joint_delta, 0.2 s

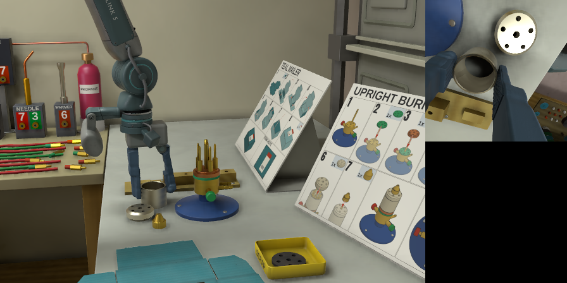R joints 5 48 112 -1 21 -76, 526 -46 33, 0 -1 -100, -95 31 0, 55. Torso joints 229. Base. Camera 97 -1012 427, 52 82 -26, 84 -54 -1

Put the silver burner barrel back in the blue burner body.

R500466508502527499490 B500500500
